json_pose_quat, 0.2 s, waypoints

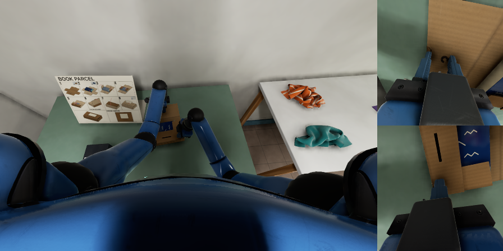R 398 67 59, -4 38 -93, 98 21 4, 0. L 619 198 18, 8 9 -99, -97 -20 -10, 39. Base. Camera 90 2 778, 46 2 -89, 4 -100 0
{"right": {"position": [0.398, 0.067, 0.059], "rotation": [0.137, -0.613, -0.766, -0.137], "gripper": 0.000}, "left": {"position": [0.619, 0.198, 0.018], "rotation": [0.062, -0.775, 0.629, -0.004], "gripper": 0.039}, "base": [0.000, 0.000, 0.000]}

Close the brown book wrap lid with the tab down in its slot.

{"right": {"position": [0.397, 0.067, 0.053], "rotation": [0.139, -0.614, -0.766, -0.132]}, "left": {"position": [0.619, 0.197, 0.008], "rotation": [0.019, -0.780, 0.624, 0.030], "gripper": 0.040}}
